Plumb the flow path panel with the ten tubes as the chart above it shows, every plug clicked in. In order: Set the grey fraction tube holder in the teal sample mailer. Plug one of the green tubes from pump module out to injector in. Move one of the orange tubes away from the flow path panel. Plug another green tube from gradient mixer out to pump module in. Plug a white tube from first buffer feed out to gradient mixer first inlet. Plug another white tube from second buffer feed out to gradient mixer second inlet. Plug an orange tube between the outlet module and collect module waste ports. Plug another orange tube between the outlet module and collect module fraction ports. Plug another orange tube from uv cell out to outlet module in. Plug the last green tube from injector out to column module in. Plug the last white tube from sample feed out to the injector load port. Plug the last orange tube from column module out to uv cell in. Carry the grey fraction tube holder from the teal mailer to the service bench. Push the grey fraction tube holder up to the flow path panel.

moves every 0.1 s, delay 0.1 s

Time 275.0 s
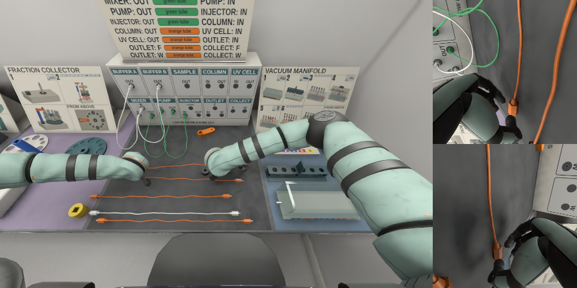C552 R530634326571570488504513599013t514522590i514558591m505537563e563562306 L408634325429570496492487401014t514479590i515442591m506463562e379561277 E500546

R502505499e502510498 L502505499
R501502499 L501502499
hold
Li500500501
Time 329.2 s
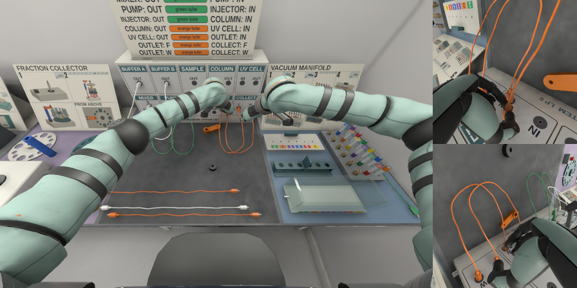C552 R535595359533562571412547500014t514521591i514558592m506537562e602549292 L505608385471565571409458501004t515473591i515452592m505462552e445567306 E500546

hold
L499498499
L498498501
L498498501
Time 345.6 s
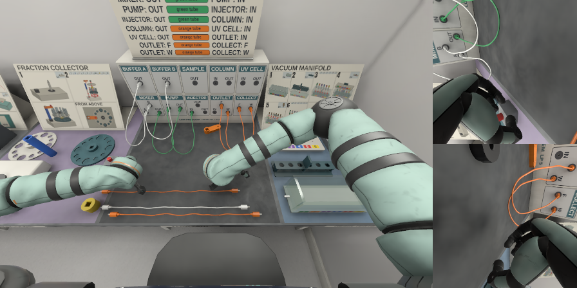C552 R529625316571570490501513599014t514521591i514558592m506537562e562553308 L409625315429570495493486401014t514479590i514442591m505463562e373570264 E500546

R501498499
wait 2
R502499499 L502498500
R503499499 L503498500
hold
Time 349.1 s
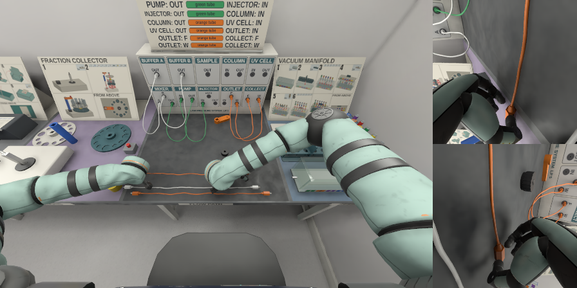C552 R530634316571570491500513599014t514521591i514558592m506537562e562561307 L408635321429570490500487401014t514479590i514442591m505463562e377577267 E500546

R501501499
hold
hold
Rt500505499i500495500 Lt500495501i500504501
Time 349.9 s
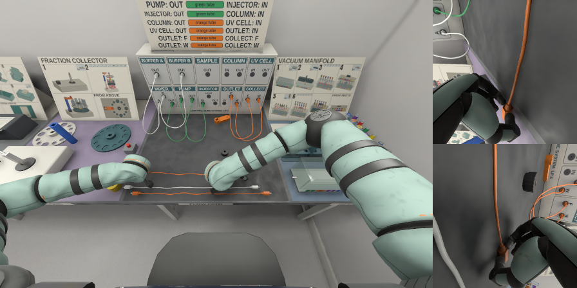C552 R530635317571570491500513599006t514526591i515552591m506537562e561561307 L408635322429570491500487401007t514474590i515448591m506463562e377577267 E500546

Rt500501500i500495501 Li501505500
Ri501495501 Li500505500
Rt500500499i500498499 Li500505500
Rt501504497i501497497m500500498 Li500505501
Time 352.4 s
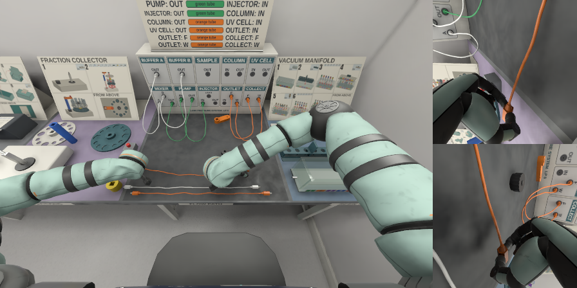C552 R529628316571570491500513599004t515527590i515549591m506538555e561555307 L408629322429570491500487401004t515475591i516453592m506463554e376574267 E500546

R502491500500497500500t500506497i501494497m500500499 L506492500500502501500t500494497i501508496m500500499
R503483502499494499500t500507497i501493497 L512484501499506501500t500492497i501509496
R504473504499491499500 L518475503498510502500e502489510
R505463505498488498500m500500499e520483498 L523467505497513502500i501509495m500499499
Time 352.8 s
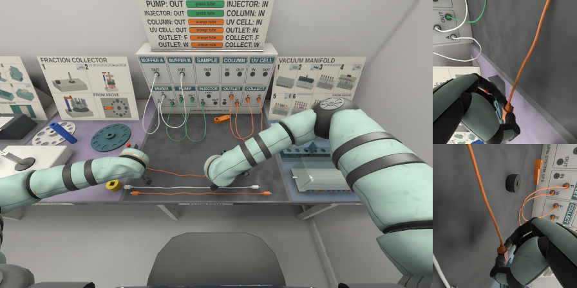C552 R530621318572569496491514599004t515527590i515549591m506538554e565551307 L413622323428569496491485402004t515475591i517454592m506463554e377572270 E500546

R506457506498485497500 L528462505496515502500
R506455507498483497500t501509496i502492496 L530460505495516502500
R506454507497483498500t501511495i502491495 L530458506495517502500t501491496
R506455507498484498500t501512494i502489494e529488491 L530460507494517502500t501492496
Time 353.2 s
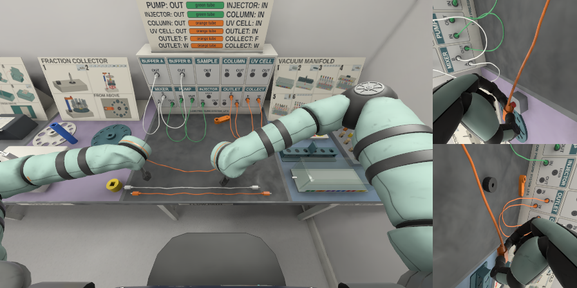C552 R532605321573567510471518594004t515527590i516549591m506538553e577542305 L423608326426567507471479407005t515475591i517454592m506462553e380566277 E500546

R507458508498484497500t502513493i502488493e530494490 L530462507494517502500t501490496i501510494
R507463509498484497500t502515492i502487492e528500490 L530465507495517502500t500492496i500509495
R507468509498483497500i503486492 L531470508495517501500
R507472510498483497500 L532474509495516501500
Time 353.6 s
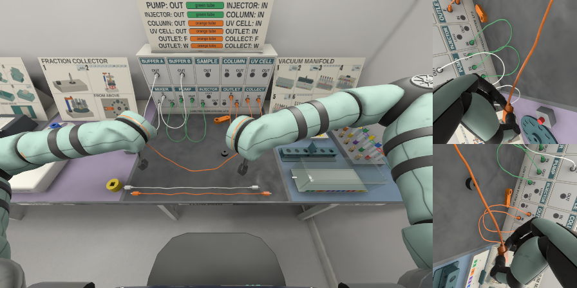C552 R534587326571565526449523583004t515527590i515549591m506538553e589540300 L437592330428566521449470420005t515475591i515454593m506462553e386559286 E500546

R507475511498484497500i503486491 L532477510496516501500t501491496i502509494
R508479512498484497500 L532481510496517501500t501492496
R508483512498483497500 L533485510497517501500t501490495i502510493
R507487513498483497500 L533488511499517501500t500489495i502511493
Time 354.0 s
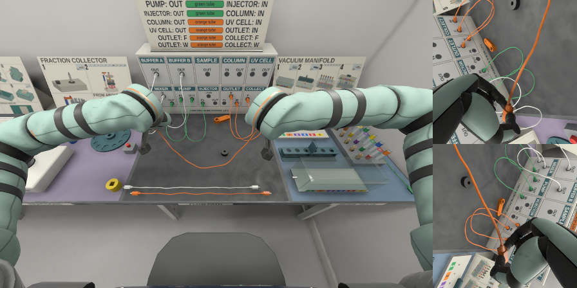C552 R537577332565564541431528567004t515527591i515548592m506538553e599543295 L451583335434567534431464438005t515475591i516454592m506462553e394557293 E500546

R507490514498483498500 L533491512500517501500t500487494i502513492e522513513
R507493514497483498500 L534494512500517500500t501486493i502514491e524516512
R508495515498483497500 L534497513500517501500t501484492i502515489
R508497516498483497500 L534498513501517501500t501483491i503516488
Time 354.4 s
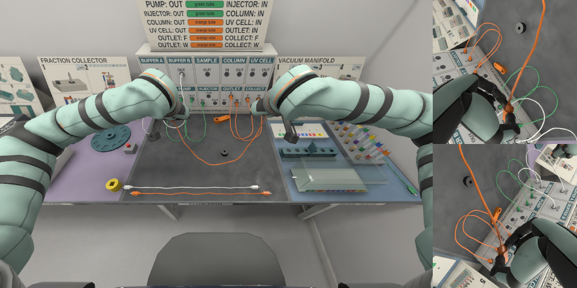C552 R540574340553564556416533543004t515527591i515548592m506538553e606548290 L468580342445566551417461460005t515475591i515454592m506462553e405562299 E500546

R507498515498483497500 L534498513502517501500
R507498515498483497500 L534499513501518501500
R507498516498483497500 L534499513501518502500
R507498515499484498500 L531499512501516502500
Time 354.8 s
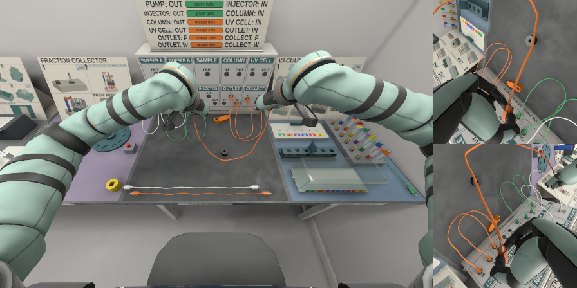C552 R543574346542564564410538521004t515527591i515548592m506538553e610551286 L482580348457565563410460481005t515475591i516454592m506462553e415565303 E500546

R507499513499486498500 L527499511500514502500
R505498510499489498500 L521499508500511501500
R502498506499492499500 L514499505500508500500
R500498502t500511495i502490494m500500499 L507498502500504500500
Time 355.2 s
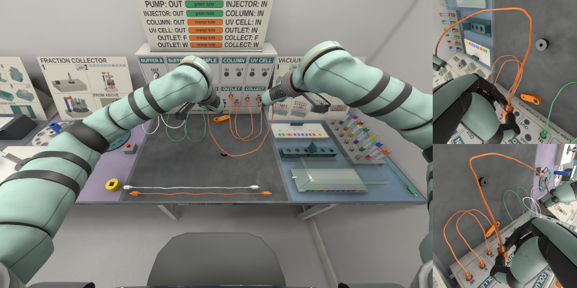C552 R545574352530565570408540503004t515527591i515548592m506538553e610553285 L494580353468564570409458498005t515475591i516454592m506462553e422566304 E500546

Rt500507497i502494496 Lt501488494i503512492
Lt500492496i501509494m500500499
Ri501493496
R499499499500499500500
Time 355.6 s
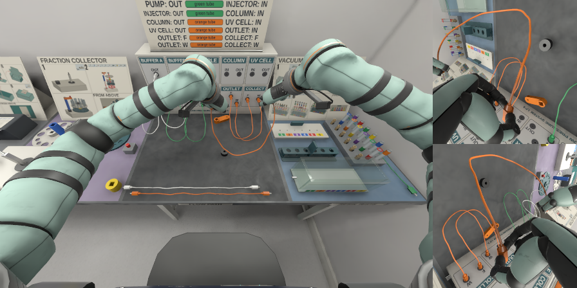C552 R545573353529565570408540501004t515527591i516549591m506538552e611553285 L495580353470564571410457500004t514475591i521455592m506462552e423566305 E500546

Li496507495
hold
hold
Lt504493497m500500501
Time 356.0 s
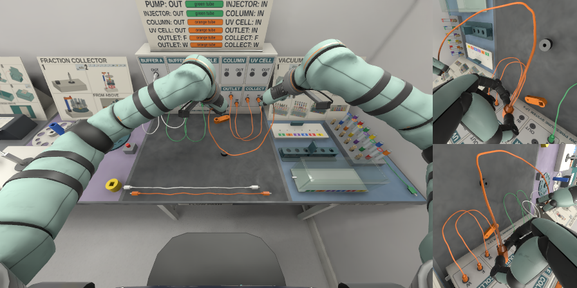C552 R545574353528565570408540500004t515527591i515549591m506538552e611553285 L495580353470564571409457500004t513474591i519454592m506462552e423566305 E500546

R498498498 L497498498
hold
R498498499
L499499499
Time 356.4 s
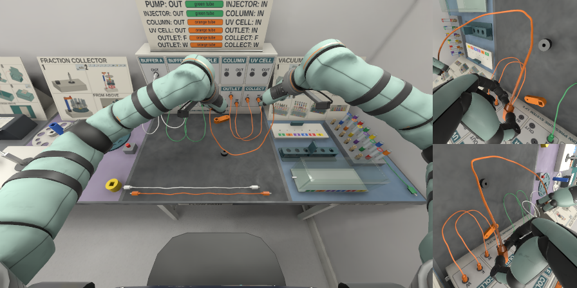C552 R545574353529565570408540500004t515527591i515549591m506538552e611553285 L495580353470564571409457500004t516475591i519454592m506462553e423566305 E500546

hold
hold
hold
hold
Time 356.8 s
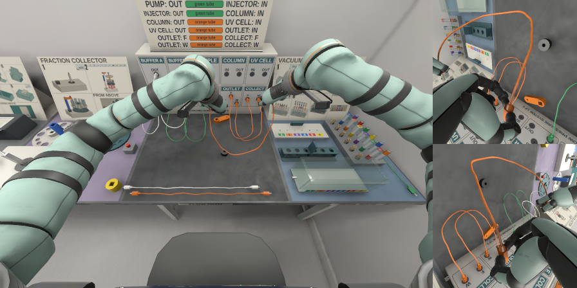C552 R545574353529565570408540500004t515527591i515549591m506538552e610553285 L495580353470564571409457500004t516475591i519454592m506462553e422566304 E500546

B504498500
B516492500
B530484500
B539479500
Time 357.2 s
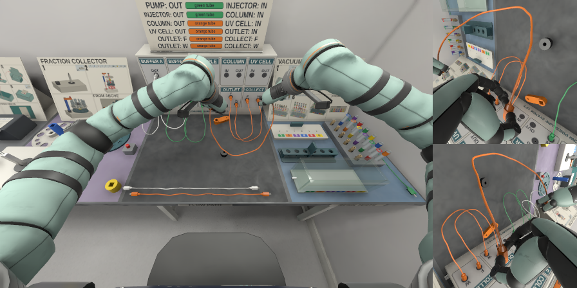C551 R545573354529564571409540501004t515527591i515549591m506538552e613553290 L495579354470563572409458500004t516475591i519454592m506462553e425566310 E500546

B542479500
B537481500
B525487500
hold
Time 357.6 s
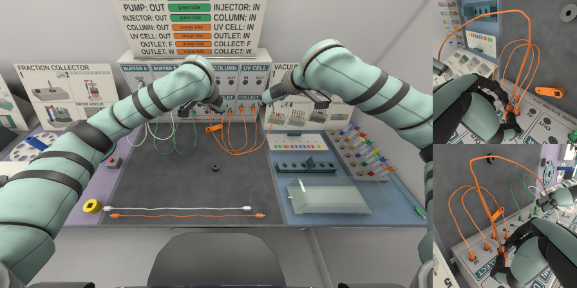C552 R544575352528566570408539500004t515527591i515549591m506538552e609552282 L494581352470564570410457500004t516475591i519454592m506462553e421565302 E500546

hold
hold
hold
hold
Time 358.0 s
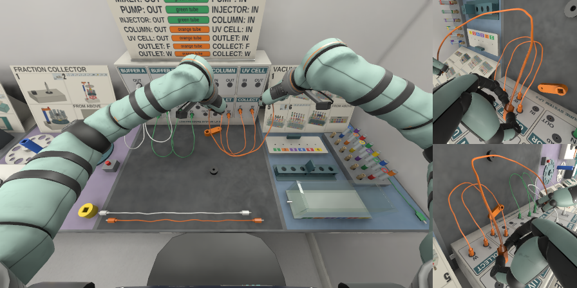C552 R545573353529564571409540501004t515527591i515549591m506538552e612553287 L495579353470563571409458499004t516475591i519454592m506462553e424566307 E500546

hold
hold
hold
hold
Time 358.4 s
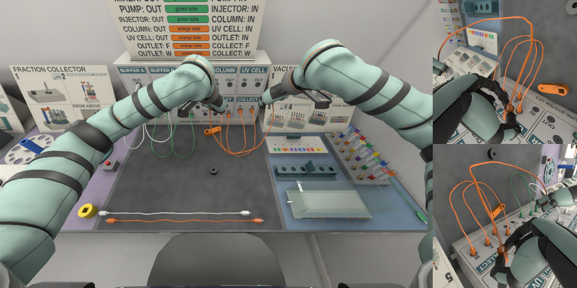C552 R544574353528565570408540500004t515527591i515549591m506538552e610553284 L494581353470564571410457500004t516475591i519454592m506462553e422566303 E500546

hold
hold
hold
hold
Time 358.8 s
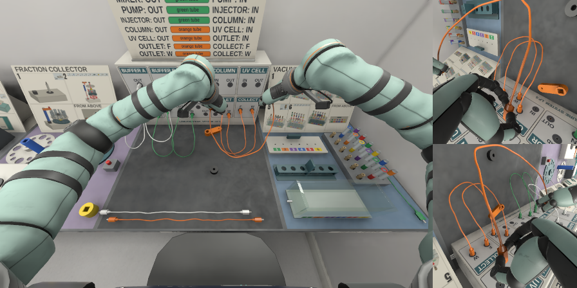C552 R545573353529565570408540500004t515527591i515549591m506538552e611553285 L495580353470564571409458500004t516475591i519454592m506462553e423566305 E500546

hold
hold
hold
hold
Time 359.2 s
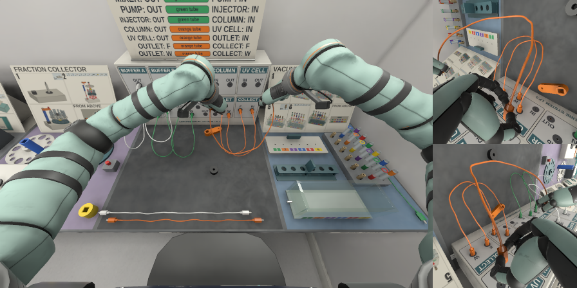C552 R545574353529565570408540500004t515527591i515549591m506538552e611553285 L495580353470564571409457500004t516475591i519454592m506462553e422566304 E500546

hold
hold
hold
hold
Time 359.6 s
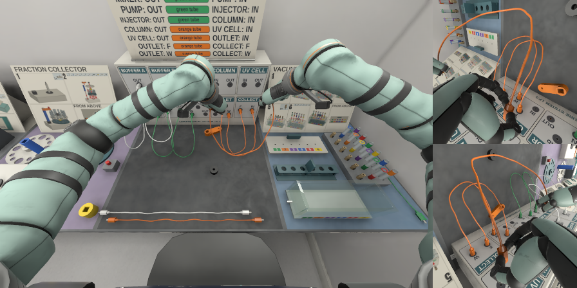C552 R545574353529565570408540500004t515527591i515549591m506538552e610553285 L495580353470564571409457500004t516475591i519454592m506462553e422566304 E500546

hold
hold
hold
hold
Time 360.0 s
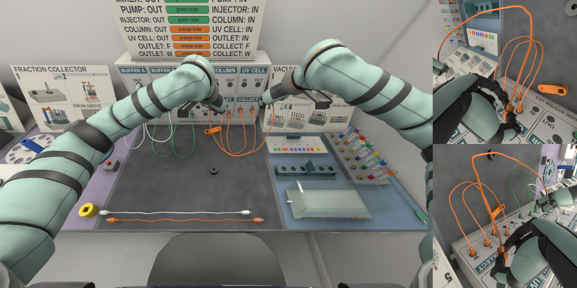C552 R545574353529565570408540500004t515527591i515549591m506538552e610553285 L495580353470564571409457500004t516475591i519454592m506462553e423566305 E500546

hold
hold
hold
hold
